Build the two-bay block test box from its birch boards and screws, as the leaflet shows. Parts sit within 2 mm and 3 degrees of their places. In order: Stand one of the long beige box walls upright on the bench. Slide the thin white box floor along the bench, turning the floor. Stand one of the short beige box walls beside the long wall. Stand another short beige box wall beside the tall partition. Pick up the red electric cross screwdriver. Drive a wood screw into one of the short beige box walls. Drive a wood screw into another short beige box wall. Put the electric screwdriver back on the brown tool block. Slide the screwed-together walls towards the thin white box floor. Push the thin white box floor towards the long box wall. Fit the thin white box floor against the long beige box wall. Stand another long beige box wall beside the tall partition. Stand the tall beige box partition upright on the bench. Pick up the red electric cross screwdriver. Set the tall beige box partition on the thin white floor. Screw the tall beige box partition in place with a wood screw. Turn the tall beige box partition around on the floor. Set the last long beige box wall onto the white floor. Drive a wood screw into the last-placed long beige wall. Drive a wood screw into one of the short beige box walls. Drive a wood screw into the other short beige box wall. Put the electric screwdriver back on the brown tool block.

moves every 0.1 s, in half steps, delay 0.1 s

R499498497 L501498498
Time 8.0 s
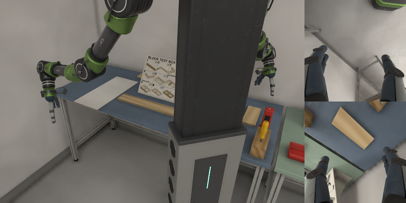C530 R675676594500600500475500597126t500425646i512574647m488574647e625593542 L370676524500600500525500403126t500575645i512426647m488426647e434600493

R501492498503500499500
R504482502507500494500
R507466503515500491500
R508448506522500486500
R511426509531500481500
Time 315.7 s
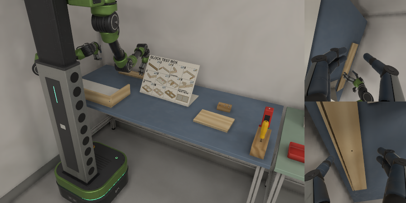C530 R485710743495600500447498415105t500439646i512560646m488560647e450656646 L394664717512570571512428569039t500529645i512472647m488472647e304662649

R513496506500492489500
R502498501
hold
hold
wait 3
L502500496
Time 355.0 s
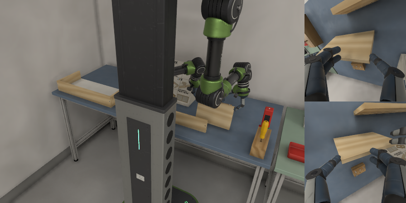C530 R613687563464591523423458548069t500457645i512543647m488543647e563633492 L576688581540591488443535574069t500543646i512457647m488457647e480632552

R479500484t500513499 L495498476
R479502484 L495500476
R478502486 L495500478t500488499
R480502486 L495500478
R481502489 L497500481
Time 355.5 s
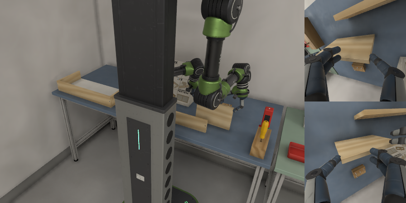C530 R611686559465591523424458548069t500457645i512543647m488543647e560632489 L574688577540591488443535574069t500543645i512457647m488457647e477632551

R484502493 L500500485t500489499
R486502498 L503498488
Rt500513500 L504498491
hold
Rt500512500 Lt500489500
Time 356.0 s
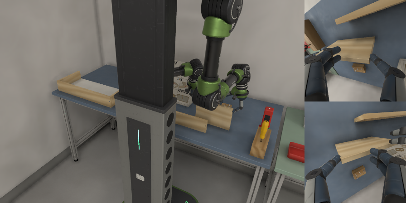C530 R610687557464591523424458549070t500456646i512543647m488543647e560632488 L573688576540591487443536574070t500544645i512457647m488457647e476632551

L505498494499502497500
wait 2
R491502500t500513499 L504500495
hold
R494502499 L502500496
R494502499 L499498497
R496502498 L498498499
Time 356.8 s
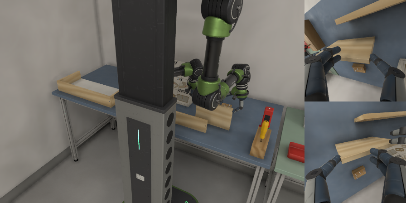C530 R610687557464590523424457548069t500457645i512543647m488543647e560632488 L573688576540591488443535574069t500543645i512457647m488457647e476632551

R497500497t500511500 L497498501
R499500497t500510500 L496498500
R500500496t500508500 L496498500t500492500
R502500496t500506500 L496498500t500494500
R502498496 L495498502t500495500
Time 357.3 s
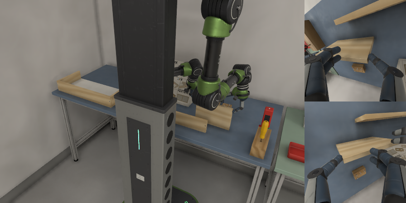C530 R611687556463590523424457548064t500461646i512543647m488543647e559632488 L572688576541590487444536574065t500539646i512457647m488457647e475633551

R504496495t500503500 L492496503t500497500
R505494494t500501500 L489492504t500499500
R508486493t500499500 L487486505
R511480490t500495500 L484480506t500504500
R513474491t500493500 L483474508t500506500
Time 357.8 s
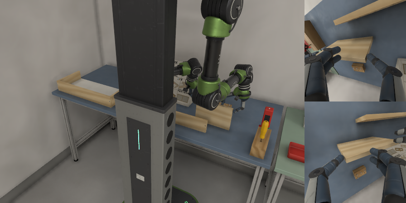C530 R612686555463590524424456548063t500463646i512543647m488543647e560632489 L570686577541590487444537574063t500537646i512457647m488457647e473633551

R514470489 L483472508t500506500
R510472492 L485472509
R508478493 L489478506
R504486495t500499500 L492486503
hold
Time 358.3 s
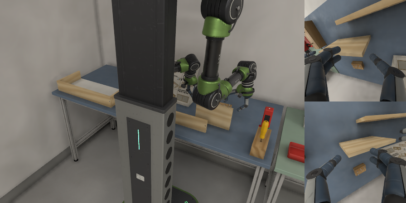C530 R615680554463590524424456548069t500457646i512543647m488543647e560633490 L567681579541590487444537574069t500544646i512457647m488457647e471633550

hold
hold
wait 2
R499500497
hold
hold
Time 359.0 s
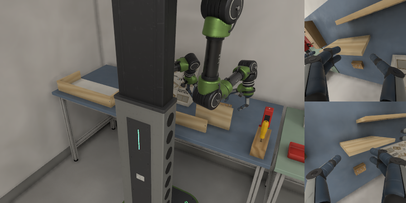C530 R615680553463590524424456548070t500456646i512543647m488543647e560633490 L567681579541590487444537574069t500544646i512457647m488457647e471633550

hold
R506482492497500497500t500504500i500496500m500496500
R518464484496498494500t500509499i500493500m500493500
R538444469492498488500t500503500i500497500m500497500
R555432455488496483500t500511498i500491499m500491499
R573426441484496477500t500498500i500501500m500501500
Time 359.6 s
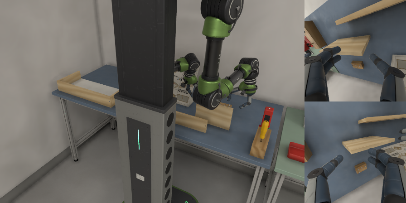C530 R620674550467592521422461549059t500462645i512538647m488538647e562633491 L567681579541590487444537574069t500544646i512457647m488457647e471633550

R588426430482496472500
R598436424481496469500
R602448419480496467500
R597466421479494469500 L498498499
R587484428480494471500
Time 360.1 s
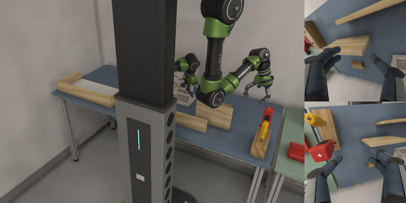C530 R641660535486599508415484550062t500460645i512539647m488539647e566633494 L567681579541590487444537574069t500544646i512457647m488457647e471633550

R569500443485496476500
R551510459489498482500
R529510476492498488500
R512506488
hold
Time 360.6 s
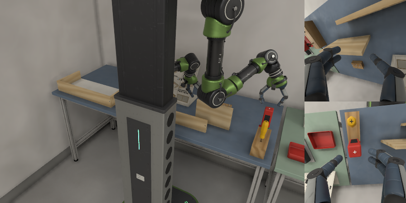C530 R654661524500600498412501548062t500460645i512539647m488539647e566633495 L567681579541590487444537574069t500544646i512457647m488457647e471633550

hold
hold
R496514500
R496530500
R495548502501502498500
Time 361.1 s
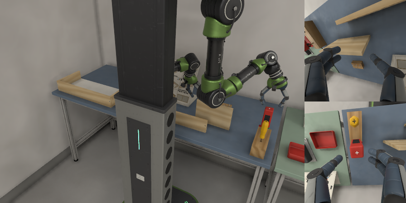C530 R654663524501600498412502548062t500460645i512539647m488539647e565633494 L567681579541590487444537574069t500544646i512457647m488457647e471633550

R495560502
R496570500
R496576500
R496576498
R496574498
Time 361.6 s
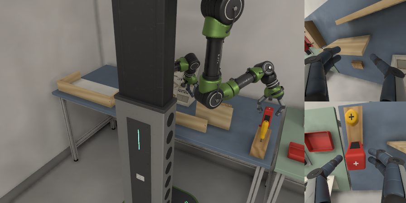C530 R653678525501600498413502549062t500460645i512539647m488539647e562633492 L567681579541590487444537574069t500544646i512457647m488457647e471633550

R498566499
R498558499
R498544499
R496532498
R496520498
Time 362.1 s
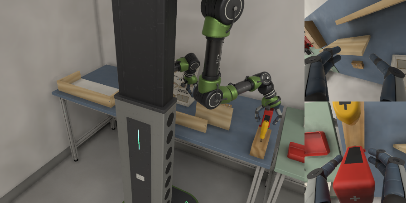C530 R653690525502600498413502549062t500460645i512539647m488539647e562633492 L567681579541590487444537574069t500544646i512457647m488457647e471633550

R498512499
hold
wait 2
Rt500504500i500496500m500496500
Rt500505500i500495500m500495500
Rt500505500i500495500m500495500
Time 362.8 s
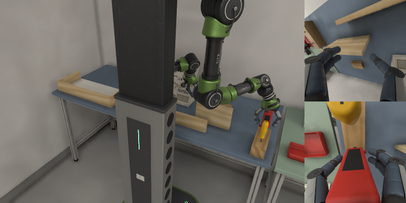C530 R653692525502600498413502549058t500462645i512537647m488537647e562633492 L567681579541590487444537574069t500544646i512457647m488457647e471633550

Rt500505500i500495500m500495500
Rt500505500i500495500m500495500
Rt500505500i500495500m500495500
Rt500505500i500495500m500495500
Rt500505500i500495500m500495500
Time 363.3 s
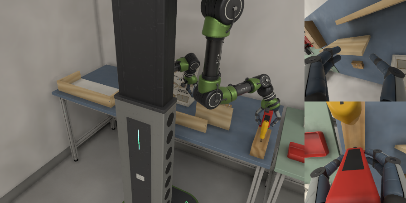C530 R653692525502600498413503549044t500470645i512530647m488530647e562633492 L567681579541590487444537574069t500544646i512457647m488457647e471633550

Rt500501500i500494500m500495500
Rt500499500i500498500m500499500
Rt500517495i500488497m500488497
Rt500533486i500476491m500476491
R498500499t500542476i500467485m500467485
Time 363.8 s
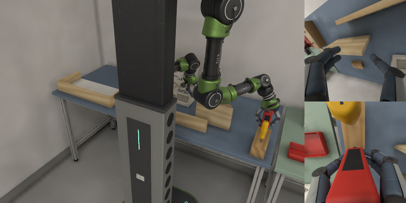C530 R653692525502600498413502549036t500473645i512526647m488526647e562633492 L567681579541590487444537574069t500544646i512457647m488457647e471633550

Rt500541478m500467486
Rt500540478i500466486m500466486
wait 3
R497488501
R496478500
R497460501
R496448500
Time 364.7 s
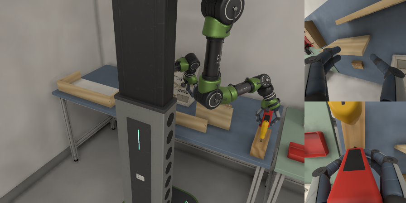C530 R653691525501600498413502549035t500474644i512526646m488526646e561633492 L567681579541590487444537574069t500544646i512457647m488457647e471633550

R497434501
R496430500
R498424499
R498420499
R498416499
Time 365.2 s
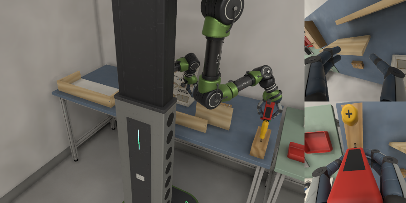C530 R653677525502600498413503549035t500474644i512526646m488526646e562633492 L567681579541590487444537574069t500544646i512457647m488457647e471633550

R498416499
R496426498
R496440498
R498462499
hold
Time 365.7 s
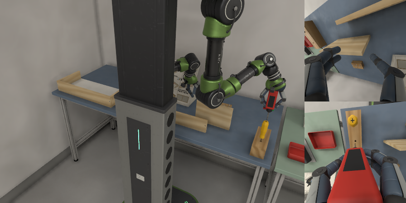C530 R653662525502600498413503549035t500474644i512526646m488526646e565633494 L567681579541590487444537574069t500544646i512457647m488457647e471633550

hold
hold
L503488497503508499500t500496500i500504500m500504500
L511476494505518498500t500488500i500512500m500512500
L523464488509532495500i500512500
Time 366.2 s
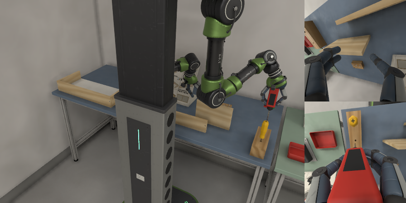C530 R653661525502600498413502549035t500474644i512526646m488526646e565633494 L568680579541590486446536576065t500542646i512459647m488459647e472633550

L531460485513546495500t500496500i500503500m500502500
L541464481516558494500t500488497i500509498m500509498
L549470478519568493500t500496500i500504500m500504500
L554480478521572492500t500488497i500510498m500510498
L555488476522574490500t500477492i500519495m500519495
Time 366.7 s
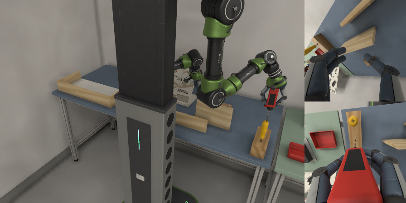C530 R653661525502600498413502549035t500474644i512526646m488526646e565633494 L576673575538590480481528594039t500528645i512472646m488471646e476632551

L555500476522574490500t500503501i500499501m500499501
L553510475521574492500m500494502
R496496500 L549520478519568491500t500514504
L541528481517560492500
L533532486512546492500m500498500
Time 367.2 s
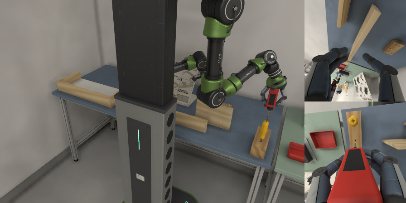C530 R653661525502600498413502549035t500474644i512526646m488526646e565633494 L588674571531592476535513593038t500528645i512473647m488473647e481632552

R496496498 L523530488509534495500
L510522493
L502510496503508497500
hold
hold
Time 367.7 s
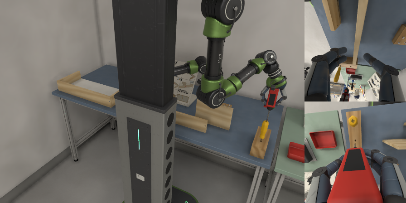C530 R653661525502600498413502549035t500474644i512526646m488526646e565633494 L593679569528593475552507585040t500529645i512472647m488472647e483632552

hold
L498506499
Rt500539479i500466485m500466485 L497518501
L497530501
L497538501498500499500
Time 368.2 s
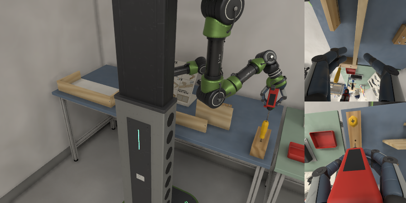C530 R653661525502600498413502549035t500474644i512526646m488526646e565633494 L593681569528593475552507585040t500529645i512472647m488472647e482632552

L496546500
L497550501
L498550499
L498544499
L496536498
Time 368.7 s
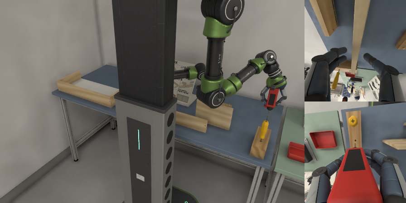C530 R653661525502600498413502549035t500474644i512526646m488526646e565633494 L593692569528592474552508585040t500529645i512472647m488472647e483632552

L496526498
hold
hold
L497500501
Lt500496500i500505500m500504500
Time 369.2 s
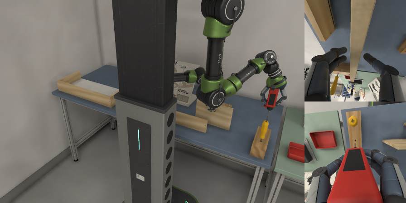C530 R653661525502600498413502549035t500474644i512526646m488526646e565633494 L593696569529592474552507585040t500529645i512472647m488472647e483632552

Lm500505500
Lt500496500i500506500m500505500
Lt500496500i500506500m500505500
Lt500496500i500506500m500505500
Lt500496500i500506500m500505500
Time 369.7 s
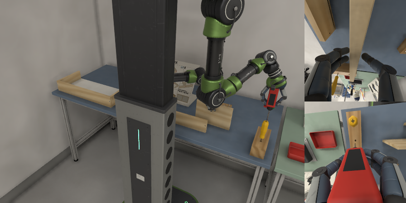C530 R653661525502600498413502549035t500474644i512526646m488526646e565633494 L593696569529592474552507585026t500523645i512480647m488479647e483632552

Lt500496500i500506500m500505500
Lt500496500i500506500m500505500
Lt500496500i500506500m500505500
Lt500496500i500506499m500505500
Lt500496500i500506499m500505500
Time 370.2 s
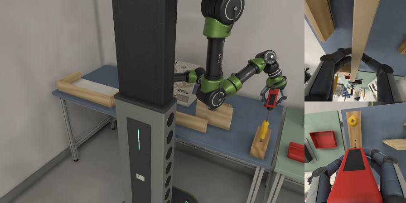C530 R653661525502600498413502549035t500474644i512526646m488526646e565633494 L593696569529592474552507585013t500517645i512488647m488486647e483632552

Lt500501500i500501499m500505500
Lt500499499i500502499m500501499
Lt500483492i500513494m500511494
Lt500468482i500524487m500522488
Lt500461473i500532481m500530482
Lt500463475i500532481
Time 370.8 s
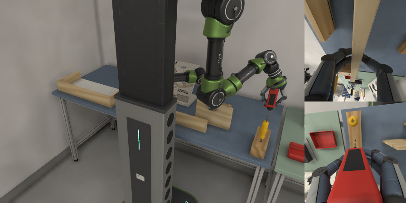C530 R653661525502600498413502549035t500474644i512526646m488526646e565633494 L593696569528592474552507585009t500515644i512489646m488489646e483632552

Lt500464476
Lm500531483
Lt500465477
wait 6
L498484499
L498470499
Rt500539480i500465484 L498452499
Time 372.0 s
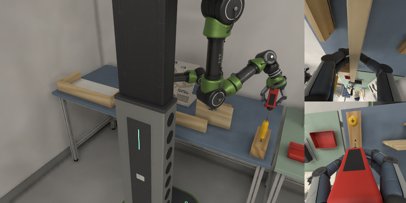C530 R653661525502600498413502549035t500474644i512526646m488526646e565633494 L593695569529592474552507585008t500514643i512489646m488489646e483632552

L496434498
L496418500
L496406500
L496404500
L498408499
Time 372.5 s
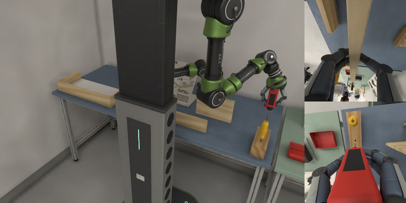C530 R653661525502600498413502549035t500474644i512526646m488526646e565633494 L593680569529592475552507585008t500514643i512489646m488489646e482632552

L498422499i500533480m500531481
L498440499
L496462498
hold
hold
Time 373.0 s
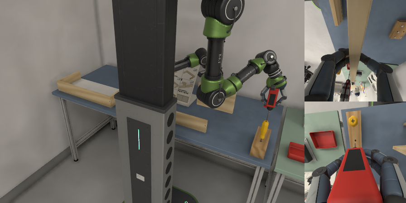C530 R653661525502600498413502549035t500474644i512526646m488526646e565633494 L593667569529592474552507585008t500514643i512489646m488489646e484632552

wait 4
L498498499
hold
Lt500465478
hold
L496498500
hold
hold
L481496507500492500500
L465496515500482500500
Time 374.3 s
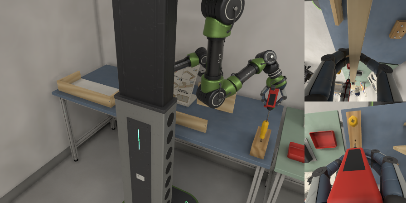C530 R653661525502600498413502549035t500474644i512526646m488526646e565633494 L593667569529592474552507585008t500514643i512489646m488489646e484632552

L443496525500470500500
L426496533500460500500
L407496541500450500500
L397496548498442499500
L392498550498438499500
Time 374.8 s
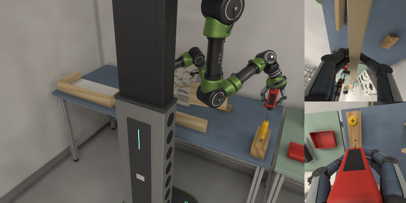C530 R653661525502600498413502549035t500474644i512526646m488526646e565633494 L579666576534592483528508596008t500514643i512489646m488489646e470633550

L389498551500438500500
L389498551500438500500
L389496551500438500500
L389496551499436502500
L389498551499436502500
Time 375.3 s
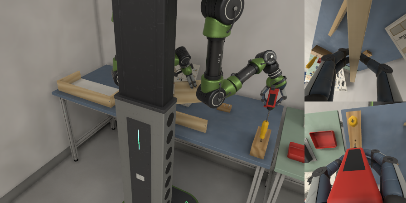C530 R653661525502600498413502549035t500474644i512526646m488526646e565633494 L556666588540592499482509598008t500514643i512489646m488489646e455631545

L391498552499436502500t500466479m500532481
L391498552500438500500
L391498552497438501500
L392496550499438502500
L400496547499442502500
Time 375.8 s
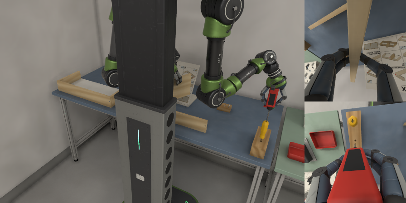C530 R653661525502600498413502549035t500474644i512526646m488526646e565633494 L532666599536592516439510579008t500514643i512489646m488489646e447629538

L409498540500448500500
L425498534500456500500
L443498525499466502500
L465498515499480502500
Rt500538481
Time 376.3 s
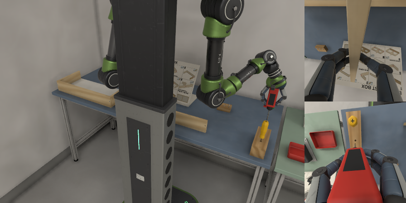C530 R653661525502600498413503549035t500474644i512526646m488526646e565633494 L515666608529592526416511554008t500514643i512489646m488489646e447628532

hold
hold
Li500534479m500532480
hold
R494498508500496500500
R487502523500490500500
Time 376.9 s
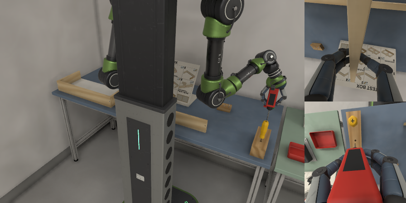C530 R653661525502600498412503548035t500474644i512526646m488526646e565633494 L514666608528592527415510552008t500514643i512489646m488489646e447628532

R478506545500480500500
R468510567502470501500
R461514588502462501500
R453518604501456503500
R448520615502452501500
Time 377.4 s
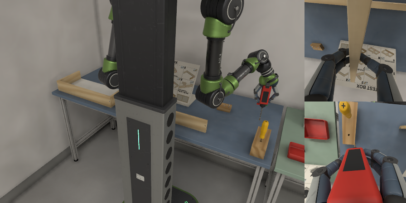C530 R646664541501600498404502528035t500474644i512526646m488526646e565633494 L514666608528592527415510552008t500514643i512489646m488489646e447628532

R447520619502450501500
R446520620502448501500
R448520621503448503500
R448520621503448503500
R447520623503448503500 Lt500466480
